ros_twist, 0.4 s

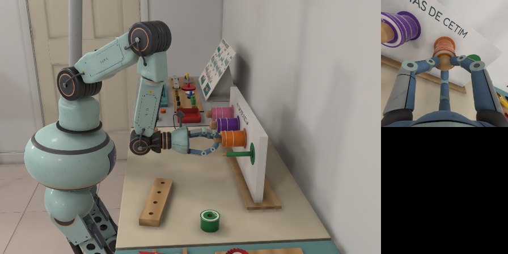R 453 -189 149, 100 0 0, 0 -100 0, 22, tips 0 -20 145, 17 10 146, -15 9 146. Base. Camera 259 -1467 729, 8 92 -38, 100 -8 1

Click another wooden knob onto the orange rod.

twist: {linear: {x: 0.022, y: 0.001, z: 0.000}, angular: {x: 0.00, y: 0.00, z: 0.00}}
gripper: {position: 0.008}
thumb: {thumb_x: 0.000, thumb_y: 0.000, thumb_z: 0.000}
index: {index_x: 0.000, index_y: 0.000, index_z: 0.000}
middle: {middle_x: 0.000, middle_y: 0.000, middle_z: 0.000}
cmd_vel: {linear: {x: 0.000, y: 0.000}, angular: {z: 0.000}}
